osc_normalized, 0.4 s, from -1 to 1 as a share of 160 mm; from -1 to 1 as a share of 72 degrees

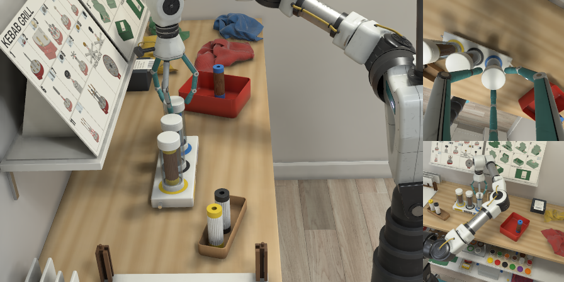R 635 -173 188, 0 0 -100, -13 -99 0, 60, tips 0 -37 200, 32 18 200, -31 18 199. Base. Camera 401 1331 1042, 8 -84 -54, -100 -6 -5

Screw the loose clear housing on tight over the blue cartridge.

[0.004, 0.001, -0.001, 0.004, -0.001, 0.610, 0.31, 0.000, 0.000, 0.000, 0.000, 0.000, 0.000, 0.000, 0.000, 0.000, 0.000, 0.000, 0.000]
